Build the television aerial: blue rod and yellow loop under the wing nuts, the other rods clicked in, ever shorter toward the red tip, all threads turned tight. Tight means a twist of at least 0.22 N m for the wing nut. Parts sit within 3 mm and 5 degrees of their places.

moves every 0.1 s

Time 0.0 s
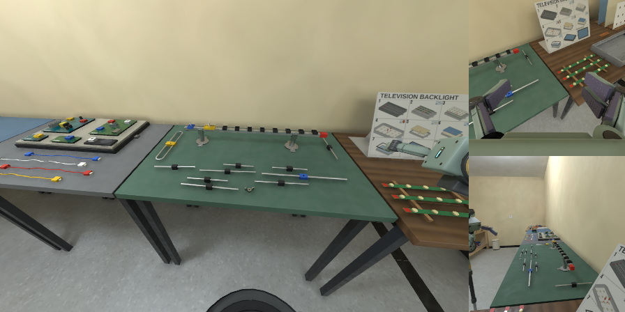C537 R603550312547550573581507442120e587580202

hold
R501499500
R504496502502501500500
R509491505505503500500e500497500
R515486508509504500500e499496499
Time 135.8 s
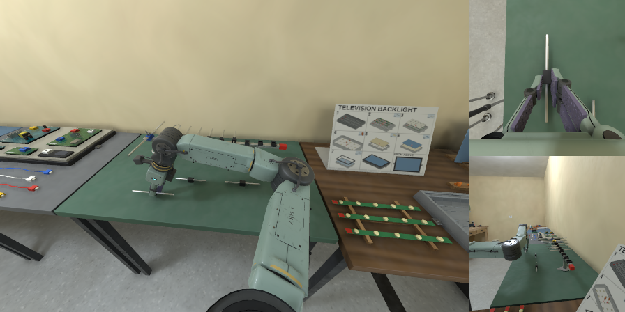C537 R427614345454589505510500599015e542579327

R519466511500512500500
R527470517500516500500e519484490
R530476519500517500500e519487489
R532480520500518500500e519488488
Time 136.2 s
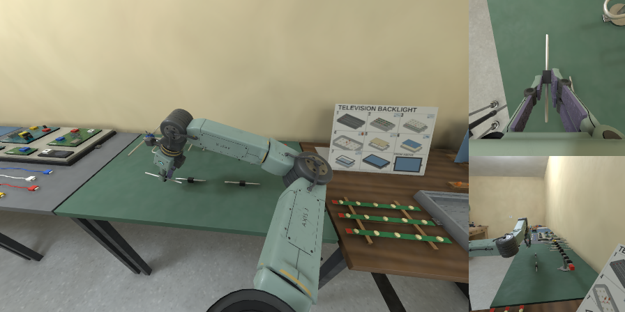C537 R440600353457589516535500594015e549572323

R533483521500518500500
R534485521500518500500
R536486522500519500500
R535487522500518500500
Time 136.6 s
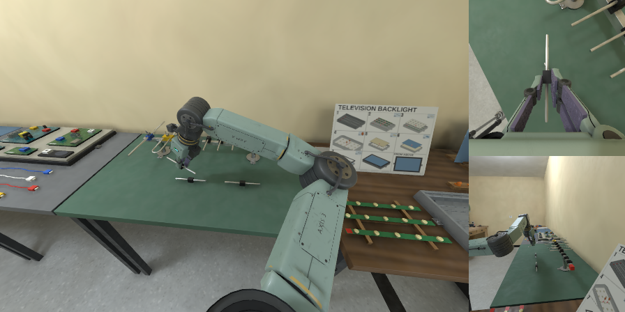C537 R455593362462588527559500580015e558567317

R536488523500518499500
R535490522500518499500
R536491522501519500500
R537491522501519500500
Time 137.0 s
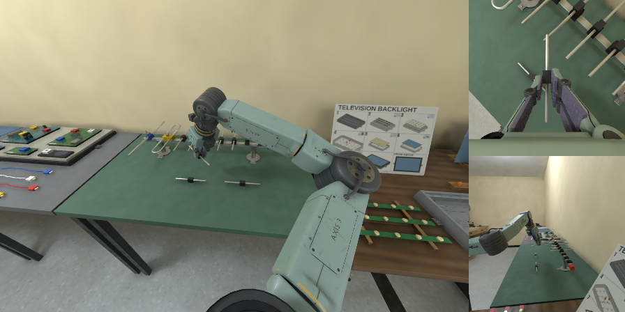C537 R470589372471588537579500561015e564563311

R537492523500518500500
R535493522500518499500
R537494523500519499500
R537494522500518500500
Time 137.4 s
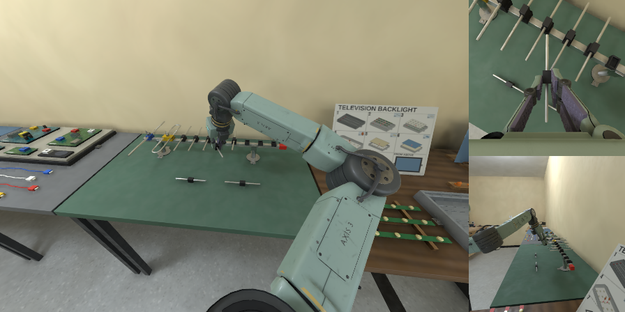C537 R486585382483589543593500537015e567558307

R537495522500518500500
R537496522501518499500
R537498522501518499500e502497497
R537500522500518500500
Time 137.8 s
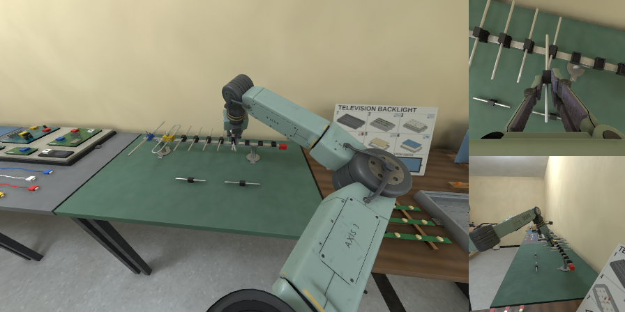C537 R503584392495589546599500510015e569556305

R537502523500518500500
R533506520500515499500
R526514515500509500500
R515514509501504500500
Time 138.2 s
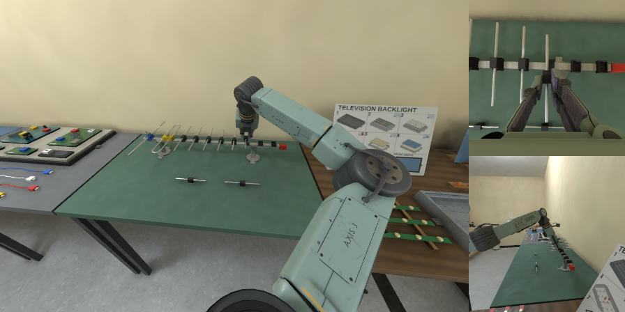C537 R515587399503589546600500492015e569557305

R507508504
hold
hold
hold
hold
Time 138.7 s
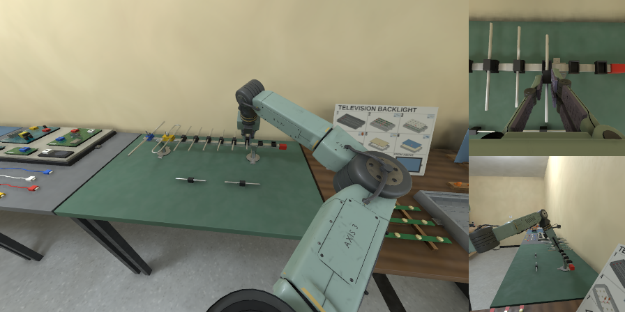C537 R517589400504588546600500491015e570558304

hold
hold
R500502507
R501505514
R502508516
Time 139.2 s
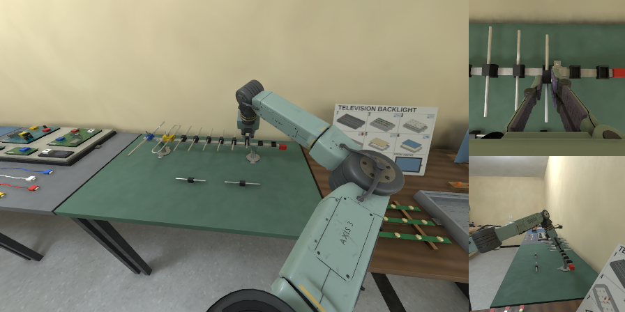C537 R517591404504589546600500491015e568558306

R502508513
R500507508
R500506503
R500505500
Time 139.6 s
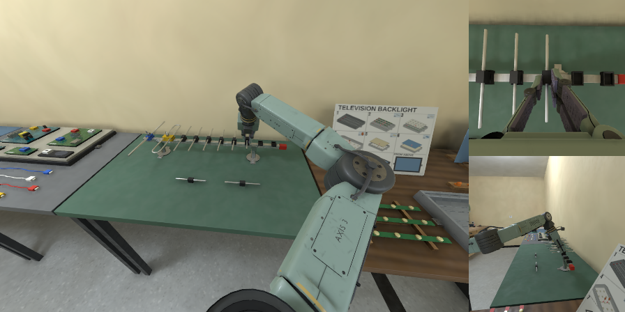C537 R517594407504589546600500491015e567560308

R501505500
R501507500
R500510501499501500500
R500514502
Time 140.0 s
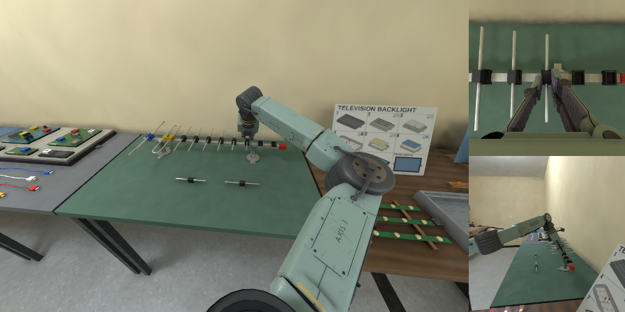C537 R517595407504588547600500491015e567561308

R500514503498500500500
R500515504
R500516504
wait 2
R500511503
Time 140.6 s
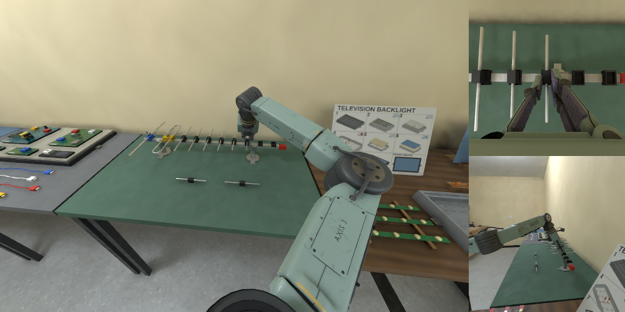C537 R517595408505588547600500490015e567561309

R500506501499500500500
R500501500
R500497500
R499497500500500500500
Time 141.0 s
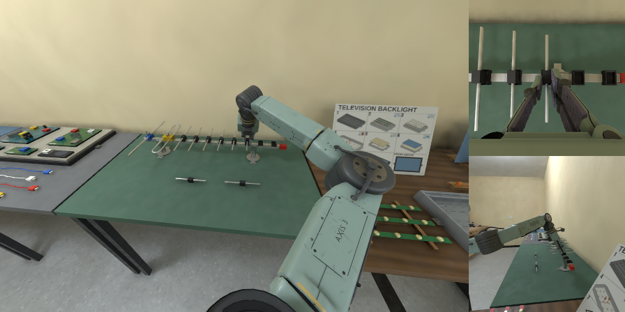C537 R517595407505589546600500490015e567560308

hold
hold
R500497500501500500510
hold
R500498499
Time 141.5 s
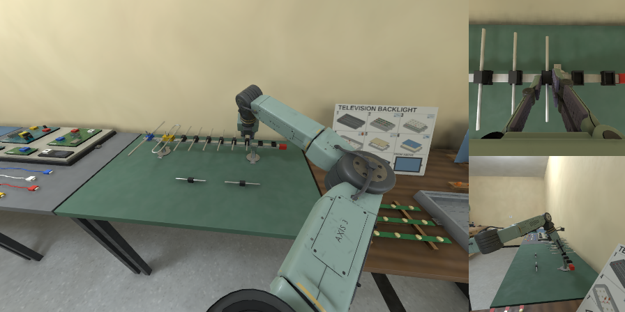C537 R517594407505588547600500490023e567560308

hold
R500496497499498500513
R500488492500495500500
R500486487500491500500
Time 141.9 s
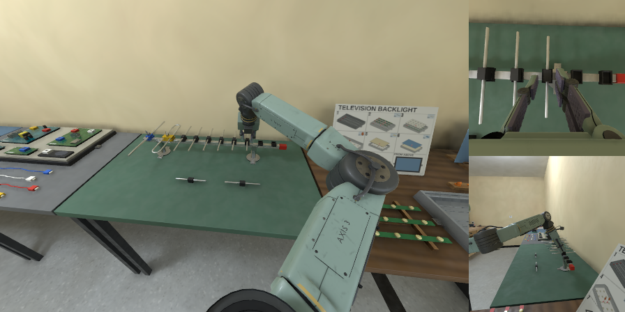C537 R517592405503588547600500494036e568559307

R499492483500486500500
R499499482500482500500
R498502481500480501500
R498502481500480501500
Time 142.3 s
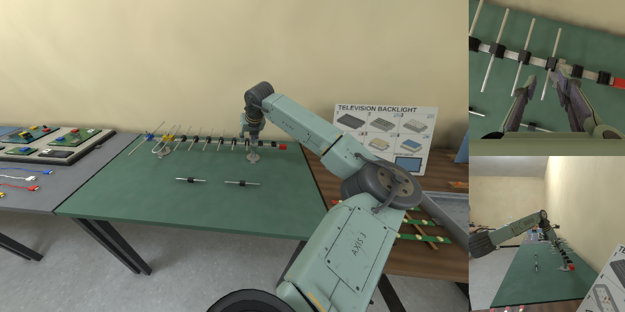C537 R517590399493588547599499515038e575562300

R499502481500481500500
R499503481499481500500
R499503481499481500500
R499504481500481500500e509516491
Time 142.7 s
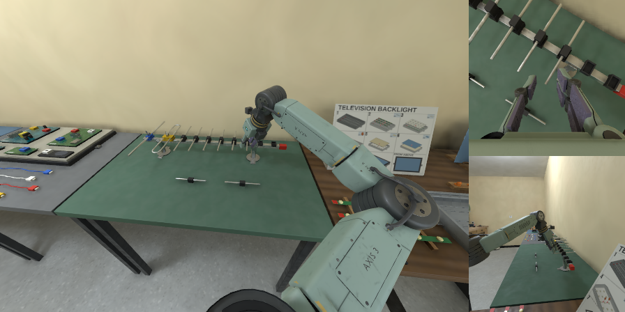C537 R516591389478588542589500546038e580567295

R499504481500481500500e508518492
R499505481499481500500
R498505481499481500500
R498506481500481500500
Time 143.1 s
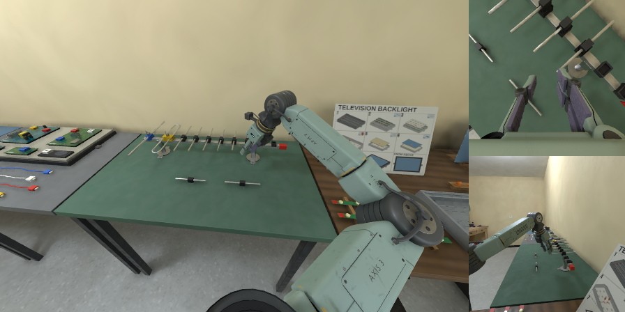C537 R516593381467588534572500570038e583574292

R499506481500481500500
R500507482499481501500
R499507482499481500500
R499508482500480500500
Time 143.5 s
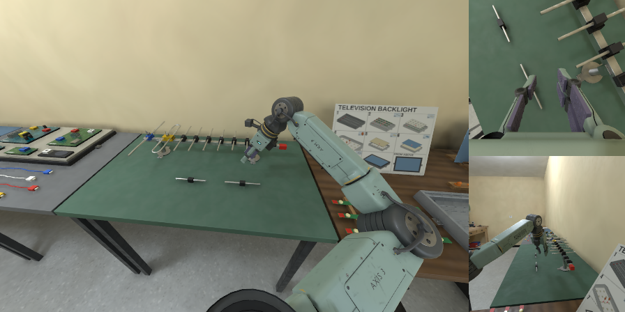C537 R515595372459588523549500587038e585579289

R499509482500480500500
R500511483499481500500
R500512484499481500500
R499515487500483500500
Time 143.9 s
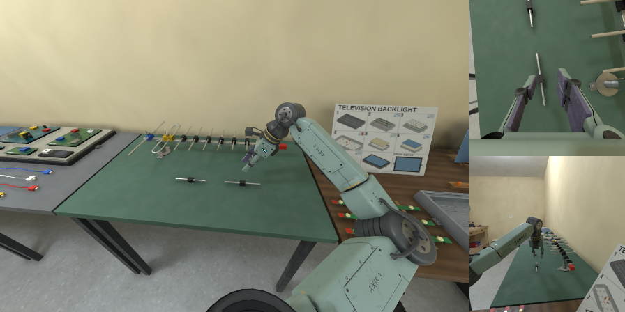C537 R515600365454588510521500598038e585585289

R499520491500488500500
R500518495499493500500
R500509498
hold
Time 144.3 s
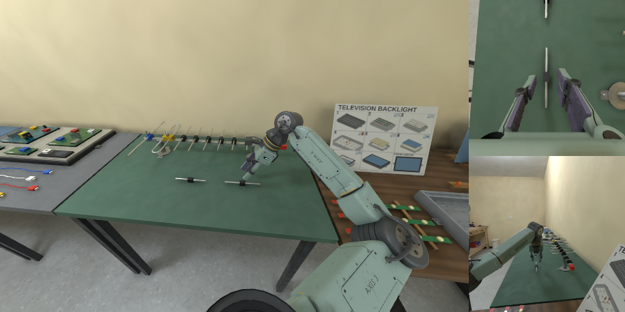C537 R515607362453588504508500600038e585589288

R500500500500500500500
hold
hold
R498513500500500500489
R497525500
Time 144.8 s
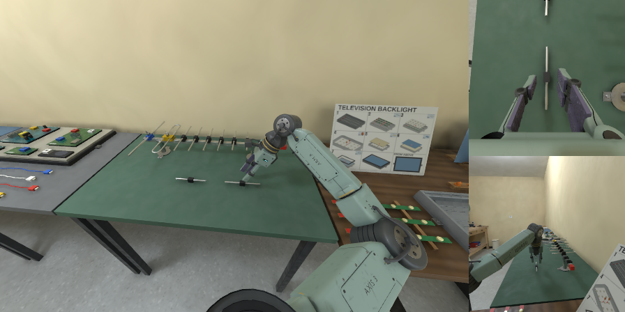C537 R514610362453588504508500600037e585590288

R497528500
R499522499
R500512499
hold
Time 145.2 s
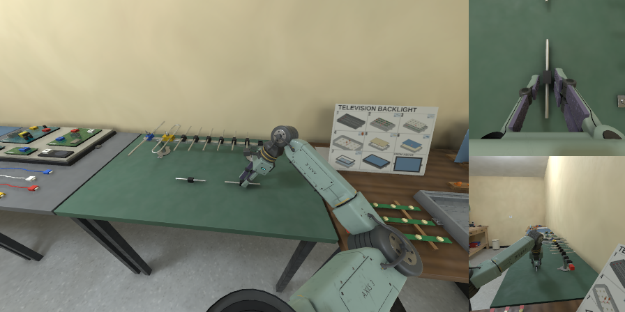C537 R514618362452588504508500600027e585596286

hold
hold
R500500500500501500473
hold
hold
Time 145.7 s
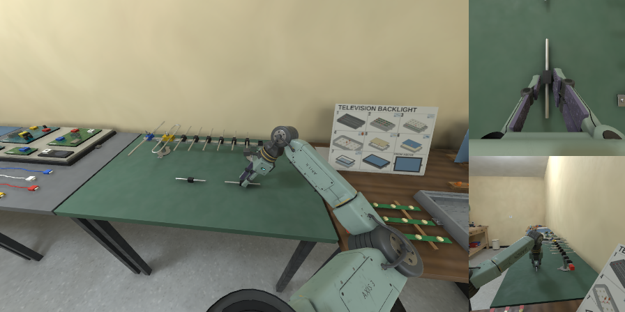C537 R514618362453588504509500600023e585596286

hold
hold
hold
hold
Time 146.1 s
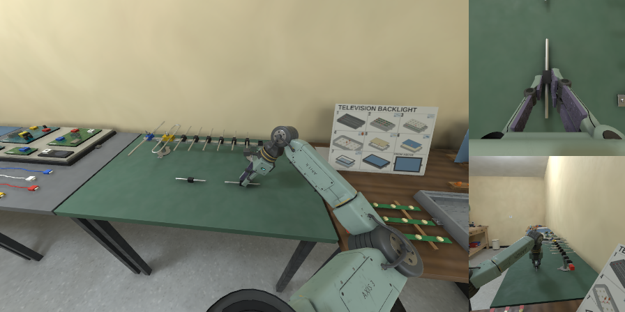C537 R514618362453588504509500600015e585596286

hold
R500493498500501500500
R500481494500503500500
R501474492500508500500
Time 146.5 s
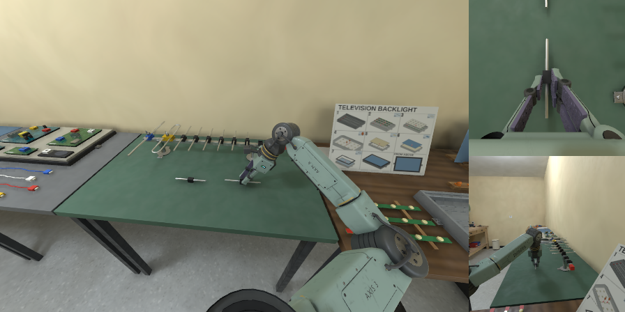C537 R514613360453588506513500599015e586594285

R502474493500514500500
R504477496500518500500
R506479502500519500500
R507480507500519500500
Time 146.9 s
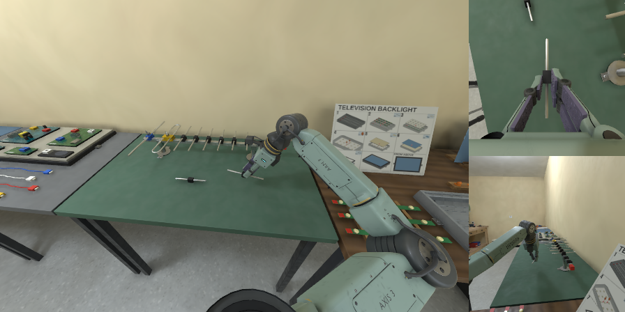C537 R516603360457588518539500592015e589587281

R508481510500519500500
R509483513500519500500
R510485516500519500500
R509487517501519500500e499488502
